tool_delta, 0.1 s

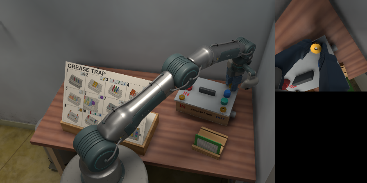R 410 1061 1025, 0 100 0, 34 0 -94, 27. Base. Camera 1197, -4 72 69, 100 6 0

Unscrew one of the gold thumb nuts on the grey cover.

R501503499500501500515 B500500500
